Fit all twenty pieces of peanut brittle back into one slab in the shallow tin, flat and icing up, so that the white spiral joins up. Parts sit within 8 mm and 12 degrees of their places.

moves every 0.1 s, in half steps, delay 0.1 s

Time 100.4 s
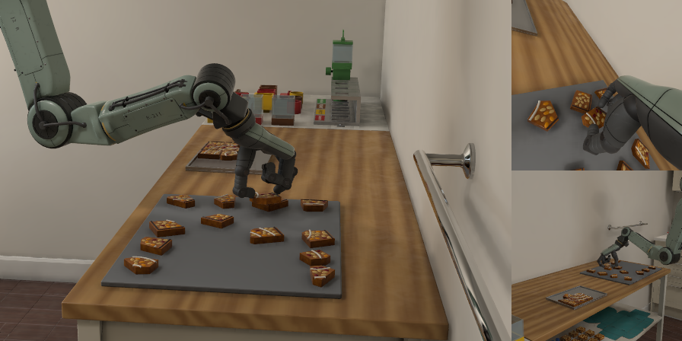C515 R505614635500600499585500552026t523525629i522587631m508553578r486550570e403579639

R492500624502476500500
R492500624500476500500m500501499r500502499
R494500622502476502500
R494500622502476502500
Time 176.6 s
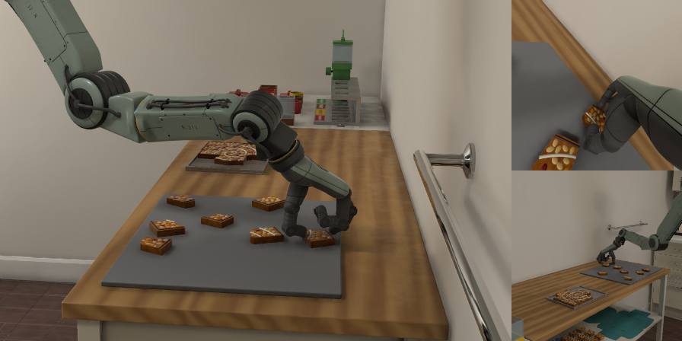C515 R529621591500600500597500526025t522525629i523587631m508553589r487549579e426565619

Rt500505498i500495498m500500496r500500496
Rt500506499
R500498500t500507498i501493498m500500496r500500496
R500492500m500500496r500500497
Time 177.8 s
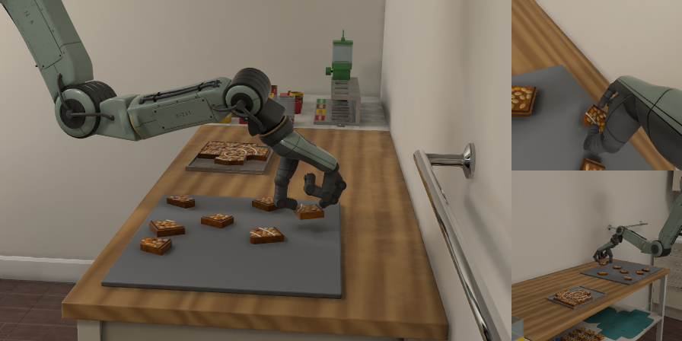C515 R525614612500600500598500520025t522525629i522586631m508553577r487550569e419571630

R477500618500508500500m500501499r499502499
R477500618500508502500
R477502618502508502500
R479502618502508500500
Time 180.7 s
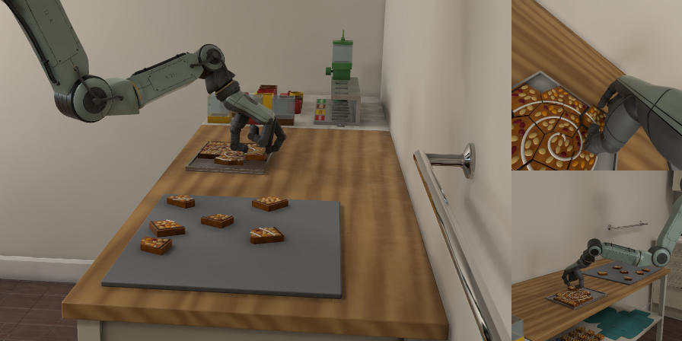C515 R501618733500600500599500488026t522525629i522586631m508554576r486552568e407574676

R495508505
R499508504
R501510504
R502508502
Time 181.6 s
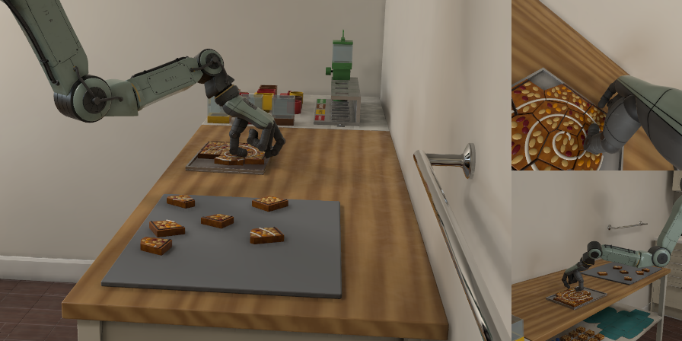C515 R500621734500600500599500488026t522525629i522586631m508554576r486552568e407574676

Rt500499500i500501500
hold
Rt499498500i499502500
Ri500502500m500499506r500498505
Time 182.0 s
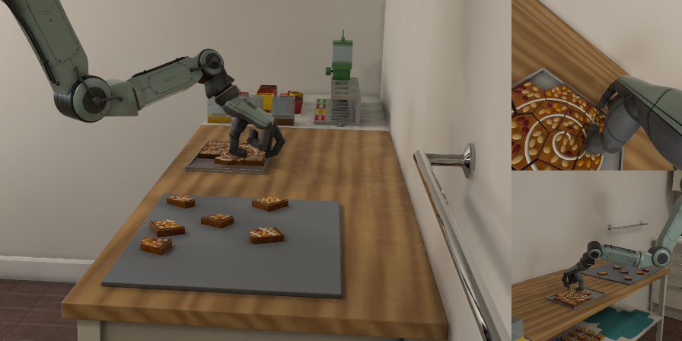C515 R500621734500600500599500488027t522525629i522587631m508554576r486552568e407574676

Rm500500507r501497508
Rm500500507r501497508
Rm500500507r500499506
Rm500499506r500500504
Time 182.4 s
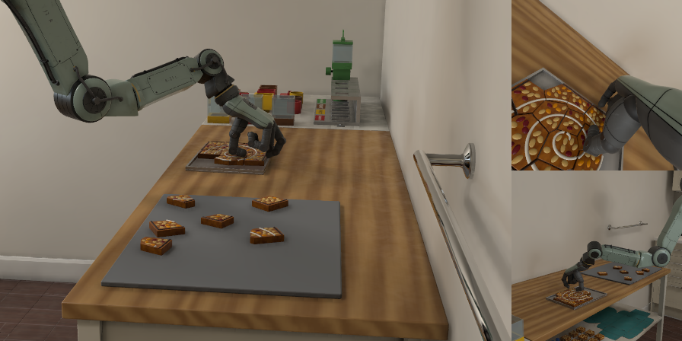C515 R500621734500600500599500488029t522523629i522589631m508554584r487549576e407574676

Rr500500503
R499490496500502500500i500501500m500499502
R500472488500504500500
R501466464500508500500
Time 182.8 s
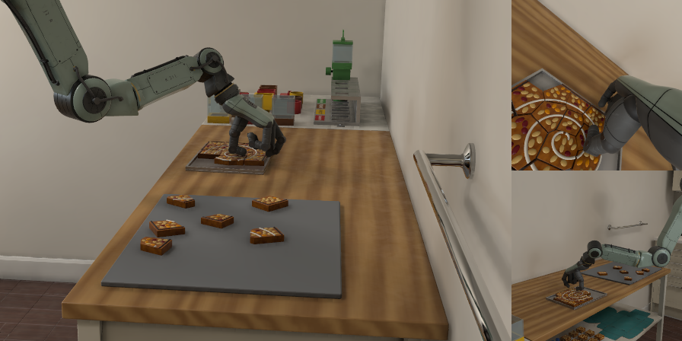C515 R500620734500600500599500487029t522523629i522589631m508552589r487549579e406574676

R501476429500516500500
R503490401500524500500
R505498382500530500500
R503500372498532502500
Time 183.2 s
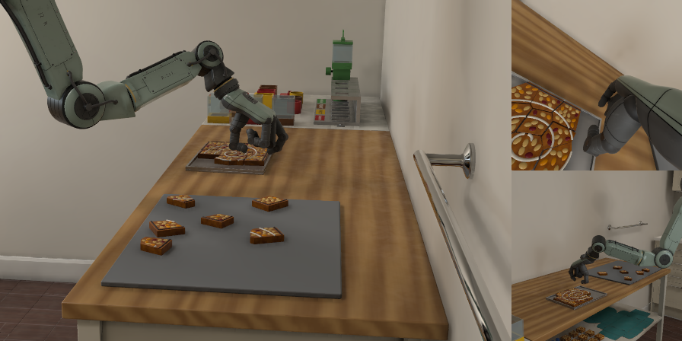C515 R501615713500600501595500470029t522523629i522590631m508552589r487549579e403577668

R503500370498532502500
R505500370498532500500
R503502369498532500500
R503502369498532500500
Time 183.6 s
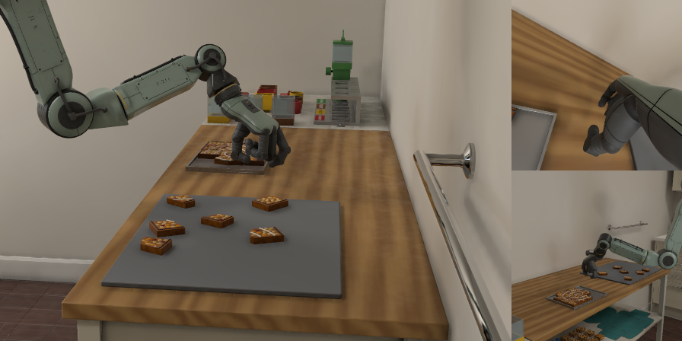C515 R502615688500600501587501451029t522523629i522590631m508552589r487549579e400579661

R505500370498532500500
R505500370498532500500
R505500370498532498500
R505500370498532498500
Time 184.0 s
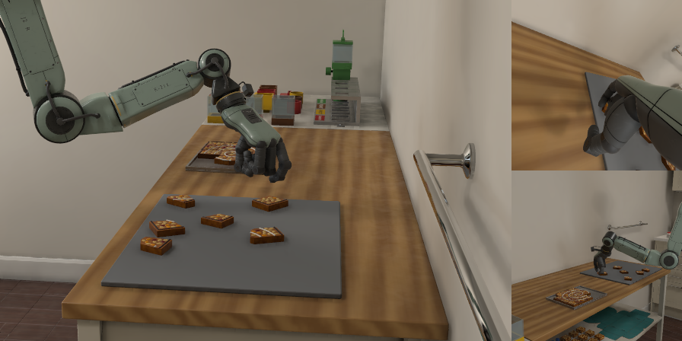C515 R503615659500600501572501431029t522523629i522590631m508552589r487549579e398580655

R505500368498532500500
R505500368498532500500
R505500370498532500500
R505500370498534500500
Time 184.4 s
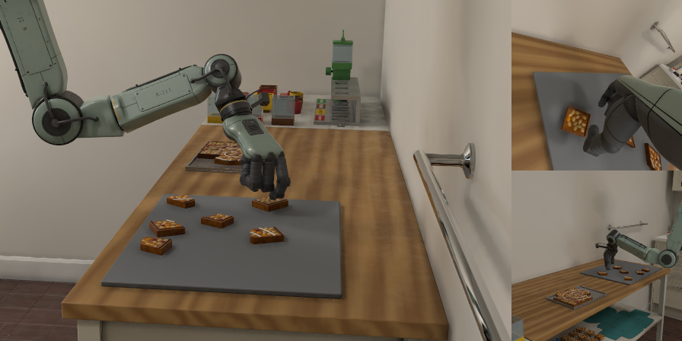C515 R504615630500600501554501416029t522523629i522590631m508552589r487549579e401579649

R505502368498534500500
R504500378496530501500
R505500400496524501500
R504504427498518500500
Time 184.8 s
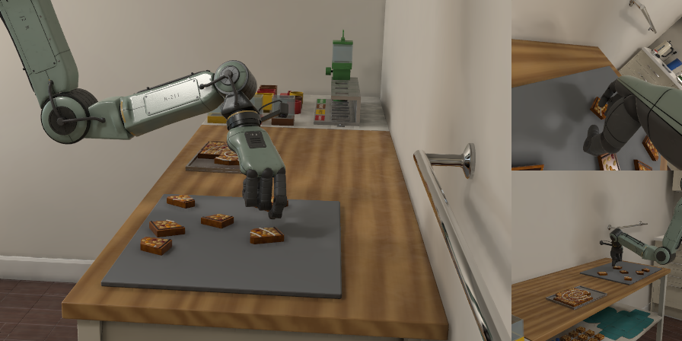C515 R505615603500600501533501405029t522523629i522590631m508552589r487549579e408577643

R504506451498512498500
R501506474498506498500
hold
R500500498
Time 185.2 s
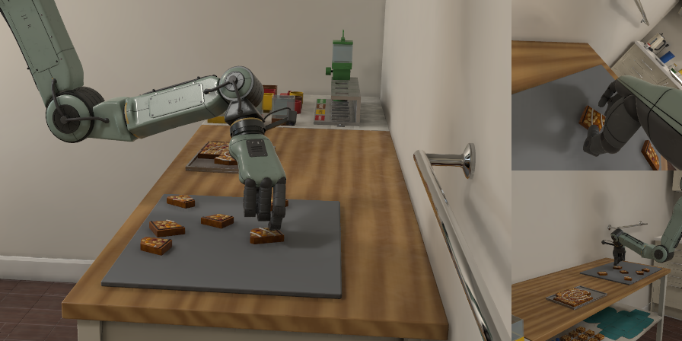C515 R506616594500600501525501403029t522523629i522590631m508552589r487549579e411576640

hold
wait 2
R500508500
R500518500
R500520498
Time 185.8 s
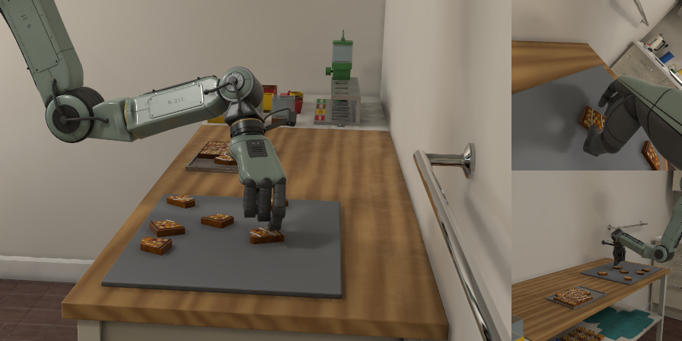C515 R506618594500600500525500403029t522523629i522590631m508552589r487549579e411576640

R500516498
R500510500
hold
hold
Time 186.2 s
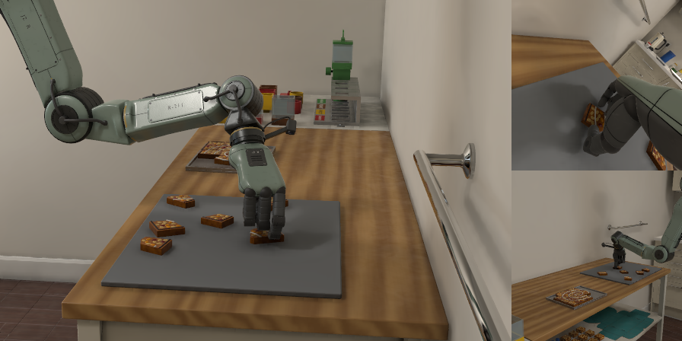C515 R506621593500600500525500403029t522523629i522590631m508552589r487549579e411576640

hold
Rt500502500i500497500
Rt500504500i500495500
hold
Rt500505500i500495500
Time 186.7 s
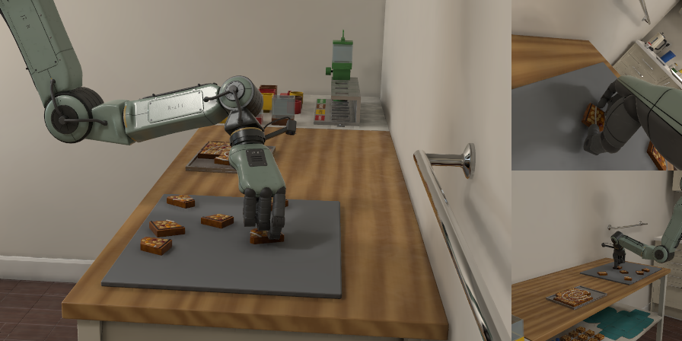C515 R506621593500600500525500403025t522526629i522586631m508552589r487549579e411576640

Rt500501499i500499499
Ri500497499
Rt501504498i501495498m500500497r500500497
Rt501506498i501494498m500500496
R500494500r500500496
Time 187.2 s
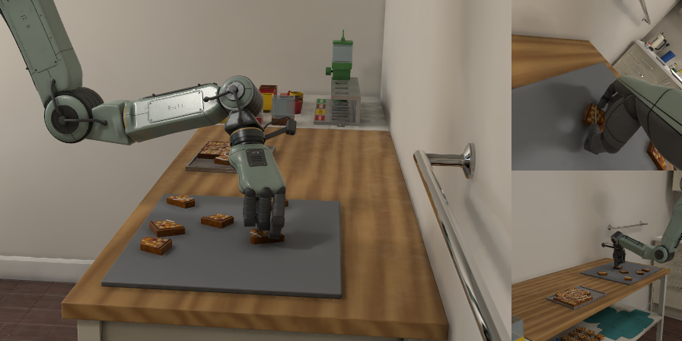C515 R506621593500600500525500403024t522526629i522585631m508552589r487549579e411576640

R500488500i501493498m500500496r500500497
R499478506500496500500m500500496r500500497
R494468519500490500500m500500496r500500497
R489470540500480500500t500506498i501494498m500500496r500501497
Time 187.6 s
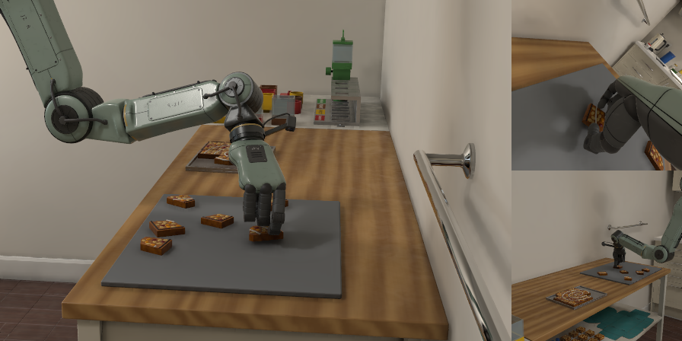C515 R506618594500600500527500404021t523527628i523584630m508552583r487549574e411576640

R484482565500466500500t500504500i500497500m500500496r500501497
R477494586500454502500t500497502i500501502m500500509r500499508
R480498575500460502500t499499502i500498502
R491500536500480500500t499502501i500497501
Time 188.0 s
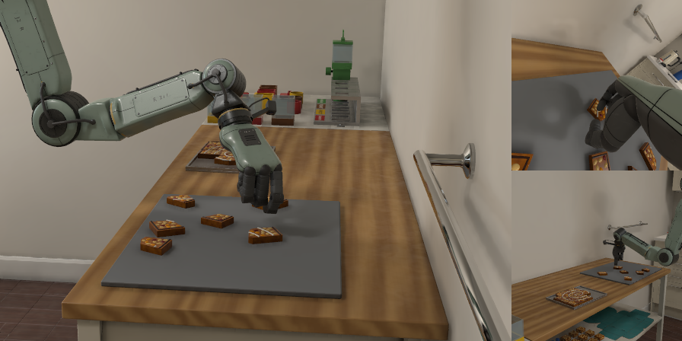C515 R502614607500600500549500413012t523533628i523578629m508552581r487549573e401579644

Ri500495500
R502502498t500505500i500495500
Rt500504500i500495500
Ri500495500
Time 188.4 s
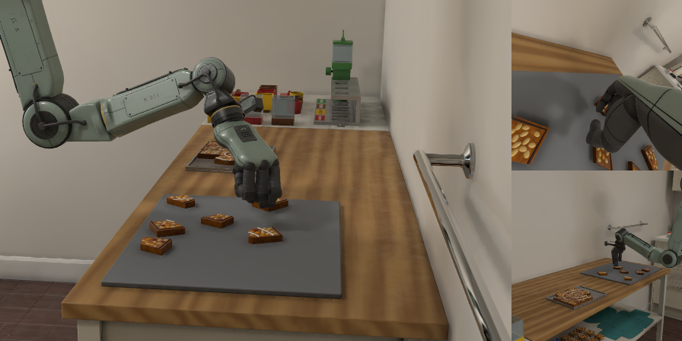C515 R501614612500600499557500418009t522535629i524574630m508552590r487548580e398580645

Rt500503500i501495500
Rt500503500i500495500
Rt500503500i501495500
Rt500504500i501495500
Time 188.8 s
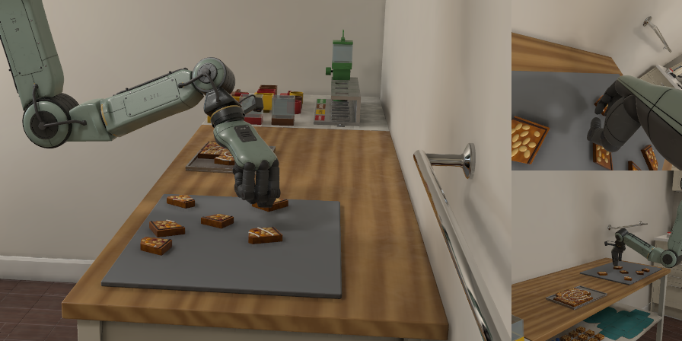C515 R501614612500600500557500417002t522539629i525567631m508552590r487548580e398580645

Rt500505500
R500496500t500502500i499505500
R500480498t500497500i498510500
R499462492500498502500t500492500i498513500
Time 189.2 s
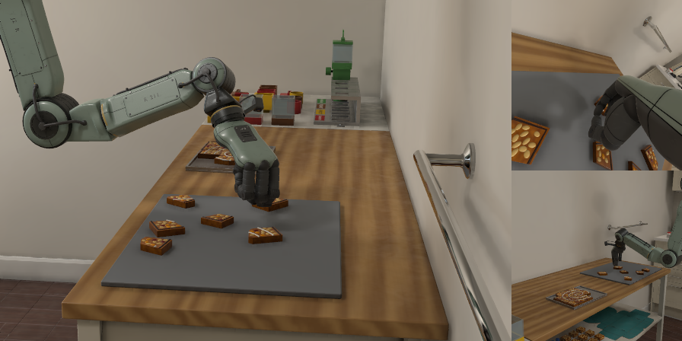C515 R501613612500600500556500417000t522544629i525566631m508552590r487548580e399580645

R497454464508492511500t500489501i498512500
R495458432513484521500t500489502i499511500
R491474402518478530500t500489501i499511500
R489490386521476536500t500491499i499509499
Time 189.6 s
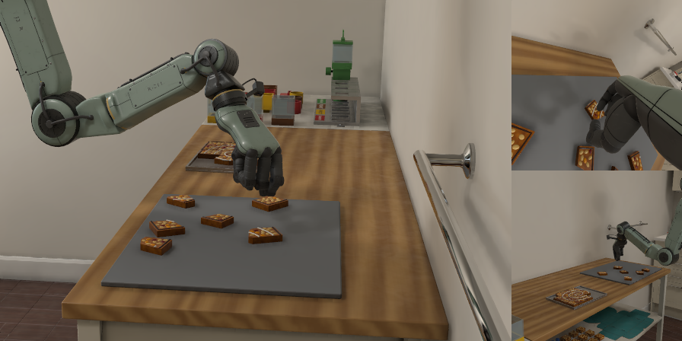C515 R500604604492600504561508421014t522533630i523580631m508552590r487548580e405578641

R490496392517478534500t500494499i499506500
R492498410512480529500t500497499
R494498438509486519500i500501500
R495498460504490514500
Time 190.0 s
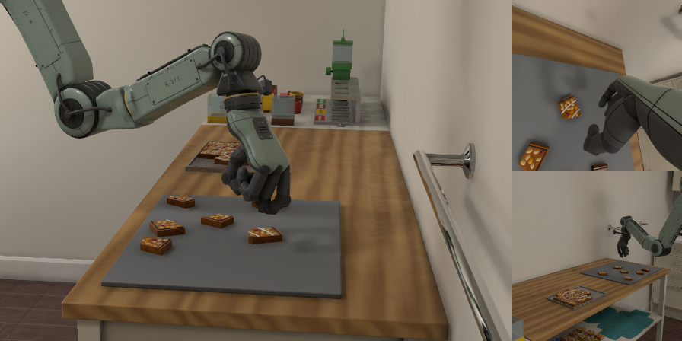C515 R497603582466593513568534436027t522524629i522589631m508552590r487548580e421569625

R497500480
hold
R500500500500500500500
hold
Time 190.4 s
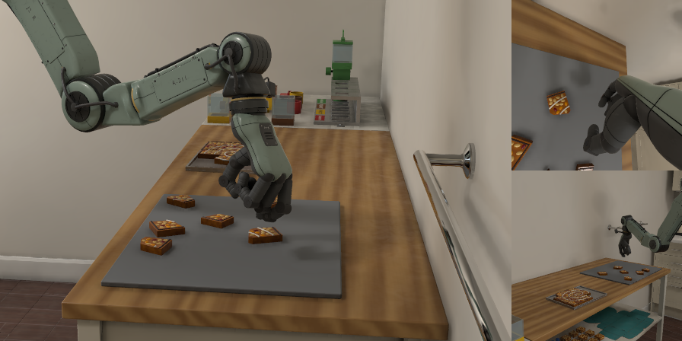C515 R496603576459590514569540440028t522524629i522589630m508552590r487548580e424566621

hold
R503504508497508494500t500499500i500501500
R506508515495516491500
R509512521492522487500
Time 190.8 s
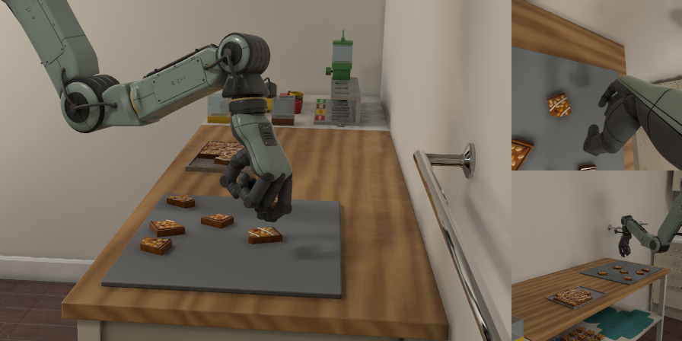C515 R497603577462591514567538436028t522524629i522590630m508552590r487548580e424567622

R512514527491528481500
R515518534487534478500
R515522540485538478500
R518524542483540478500
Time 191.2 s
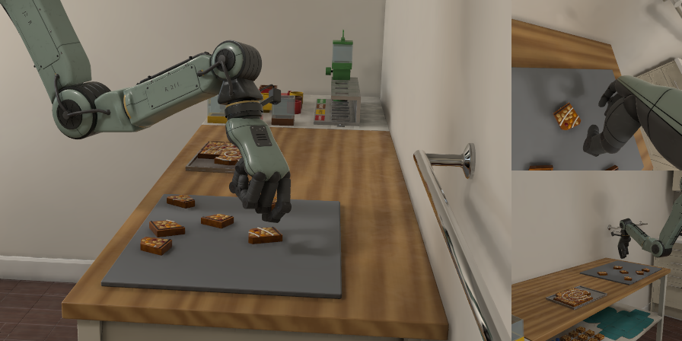C515 R500607583479597514555523420029t522523629i522590630m508552590r487548580e418571628

R517524540481540478500
R515522536482534482500
R512522529486526488500
R509518519491518491500
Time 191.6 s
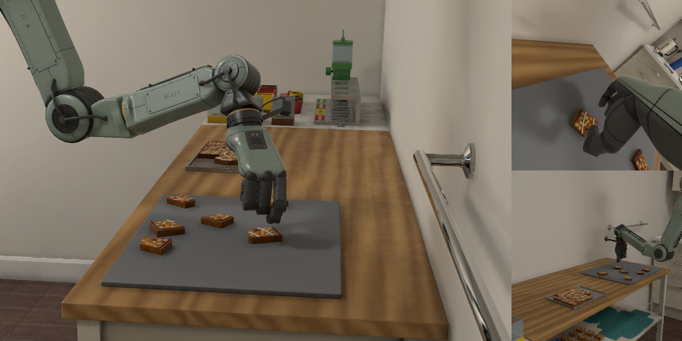C515 R505612592497600504533505406029t522523629i522590630m508552590r487548580e412575637

R506516513493512495500
R503510506
hold
hold
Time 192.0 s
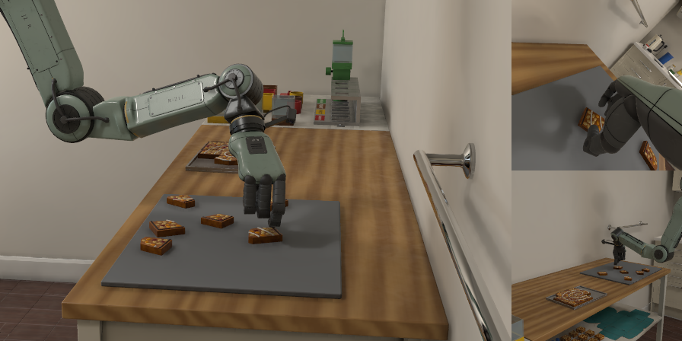C515 R506615594500600500525500403029t522523629i522590630m508552590r487548580e411576640

hold
hold
R498514500500502500500
R494526501500504500500
R494526501
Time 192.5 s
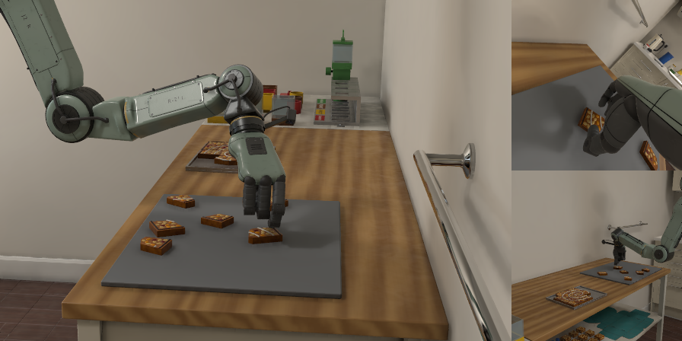C515 R506616593500600500525500403029t522523629i522590630m508552590r487548580e411576640

R500518500
R500510500
hold
hold
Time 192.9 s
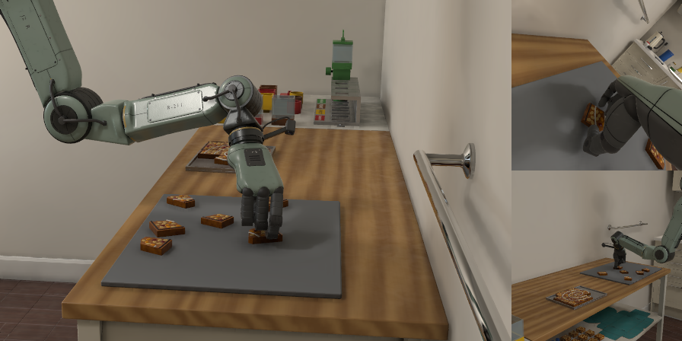C515 R505621594500600500524500403029t522523629i522590630m508552590r487548580e410576640

Rt500501500i500498500
Rt500504500i500495500
hold
Rt500505499i500495500
Ri500495500
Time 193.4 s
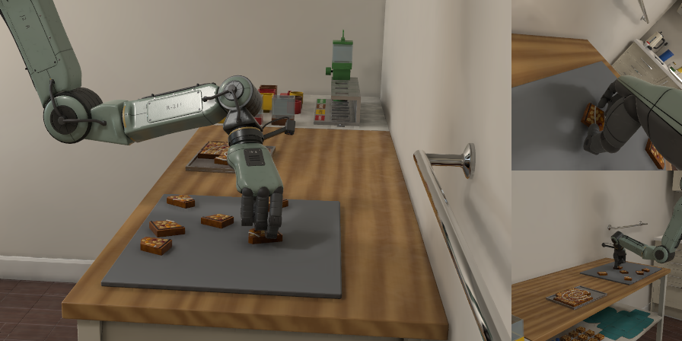C515 R505621594500600500524500403024t522526629i522586630m508552590r487548580e410576640

Rt500501499i500498499m500500499r500500499
Rt501503499i501496498m500500497r500501497
Rt501506498i501494497m500499496r500500496
Ri501494498m500500496r500500496
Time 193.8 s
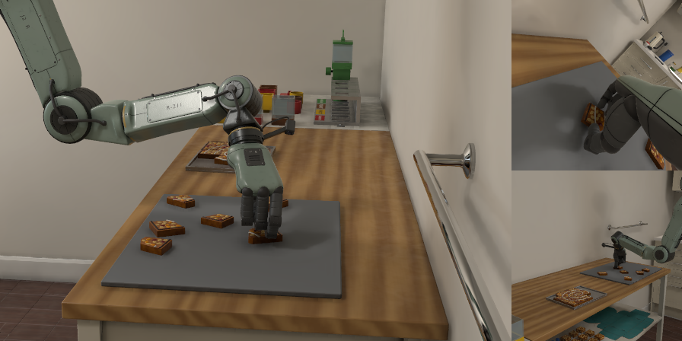C515 R505621594500600500524500403024t523526629i522585630m508552588r487549578e410576640

R500492500i501493498m500500496r500500497
R500482502m500500496r500500497
R498472512500494500500m500500496r500500497
R493468527500484500500m500500496r500501497
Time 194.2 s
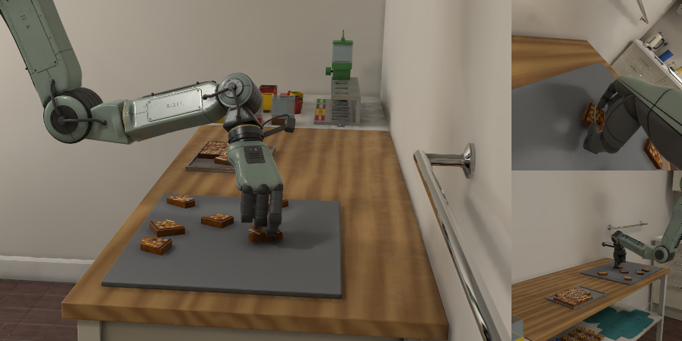C515 R505618594500600500524500403024t523526629i522586630m508552583r487548574e410576640

R487476552500472500500t499506498m500500496r500501497
R482488577500460500500
R476496596500450500500m500501497r500501497
R473498604502442500500
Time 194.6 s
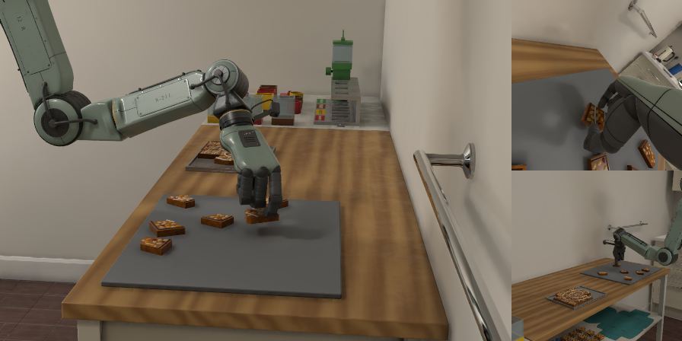C515 R502614605500600499543499410024t522526629i522586631m508552578r487549571e403579643

R474500608502440500500
R474500608502440500500m500501499r500501498
R474502608502442502500
R474502610502440500500
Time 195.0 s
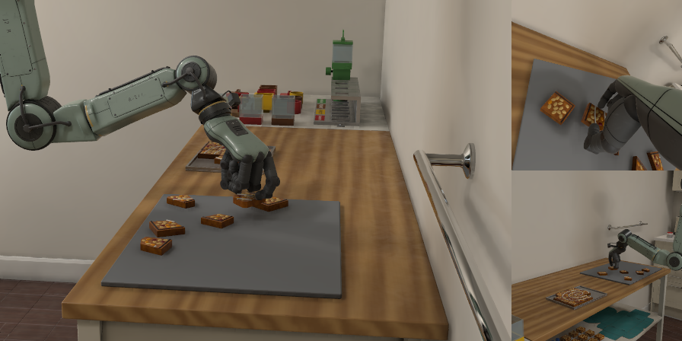C515 R495613631500600499581499442024t522526629i522586631m508554576r487551568e385582647

R474500608502440500500
R474500608502440500500
R474500608502440500500
R474502608502440502500
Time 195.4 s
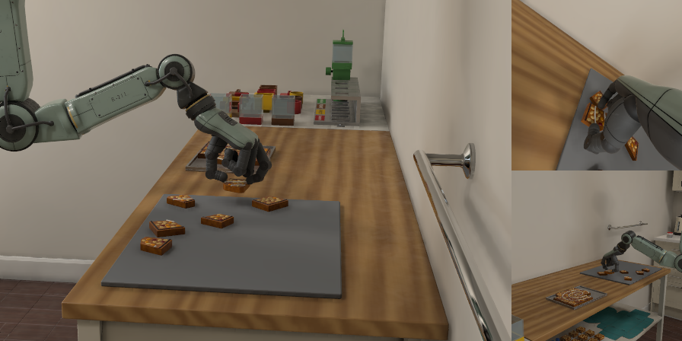C515 R490613652500600499598499478024t522526629i522586631m508554576r487551567e378583648

R476500610502440502500
R474502610504440501500
R474502608504442501500
R474500608502442502500
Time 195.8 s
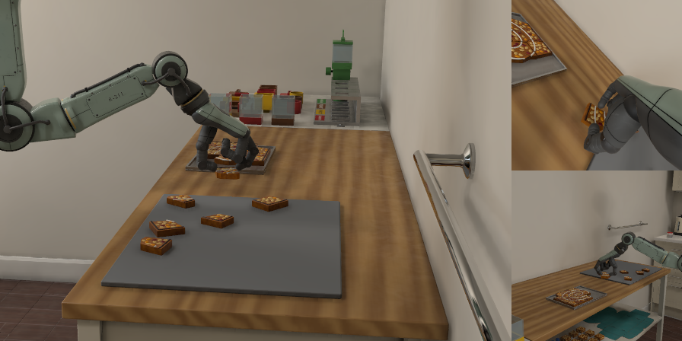C515 R484614676500600499597500523024t522526629i522586631m508554576r487551567e375583647

R474500610502440502500
R476500610504440501500
R476500610504440501500
R476500610502440500500
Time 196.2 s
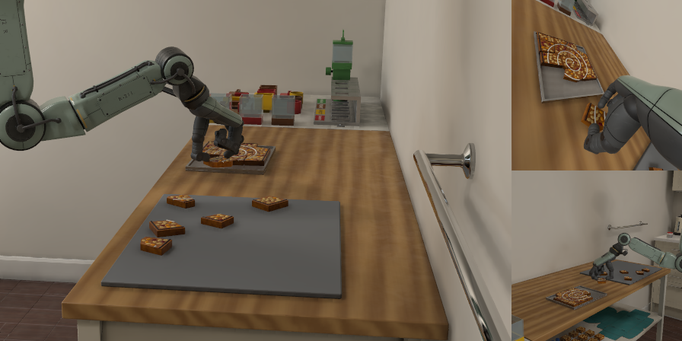C515 R477614703500600499574501568024t522526629i522586631m508554576r487551567e383582650

R474500610502440502500
R474500606502442502500
R480502591502450502500
R483506573502462502500
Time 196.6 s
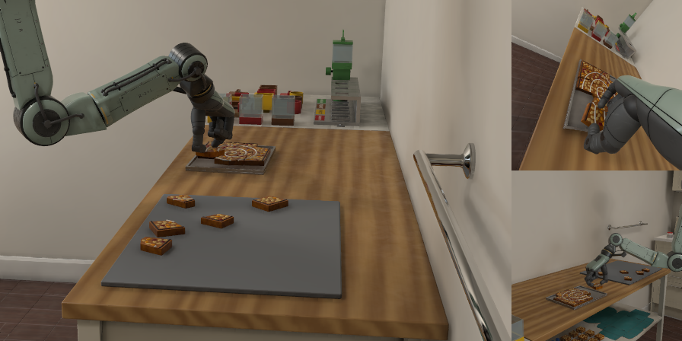C515 R471614724501600499542501591024t522526629i522586631m508554576r487551567e391581656

R488512550502474502500
R494514529502484502500
R500510512
R501504504502498500500
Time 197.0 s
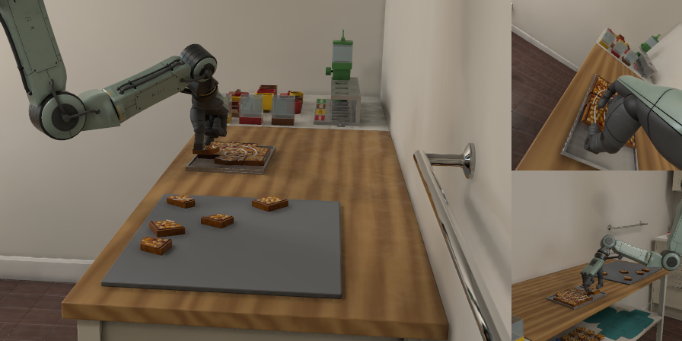C515 R469616736500600499520501598024t522526629i522586631m508554576r487551567e397579661

R500500500
hold
hold
hold
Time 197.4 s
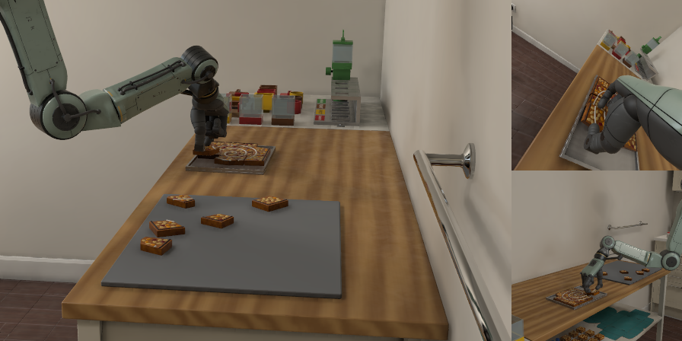C515 R469616736500600500520500598024t522526629i522586631m508554576r487551567e397579661

R498504500
R498510500500502500500
R498510500
R500508500
R502506500
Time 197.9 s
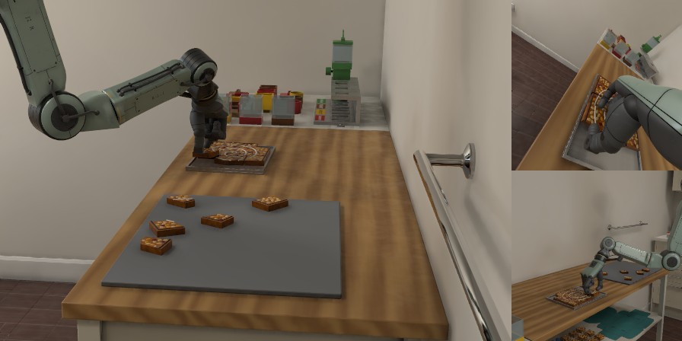C515 R468618736500600500521500598024t522526629i522586631m508554576r487551567e396580660

R504502501
R506502503
R504504503
R502508502
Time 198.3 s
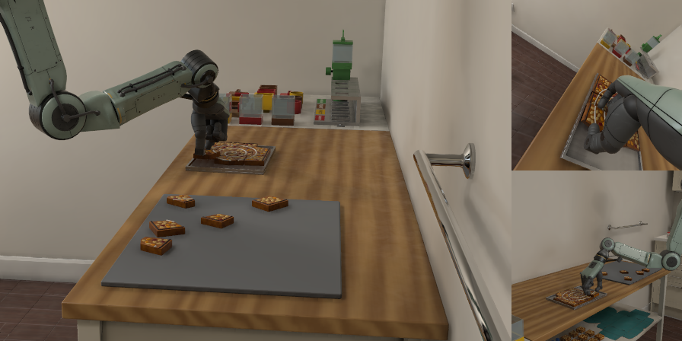C515 R469619736500600500521500598024t522526629i522586631m508554576r487551567e396580661

R498510502
R498508500
hold
hold
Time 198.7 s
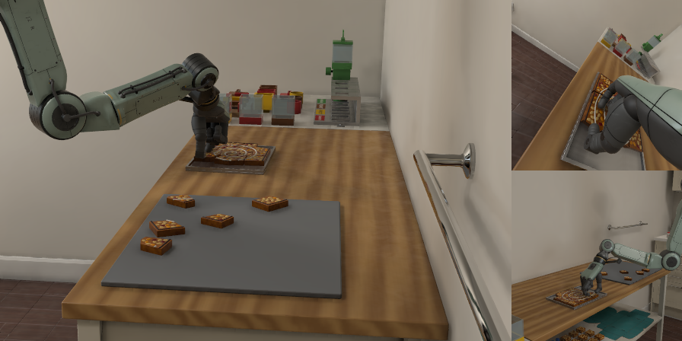C515 R469621737500600500521500598024t522526629i522586631m508554576r487551567e396580661

Rt501504499i501494498
Rt500501500i500498500
Rt500499500i500501500
hold
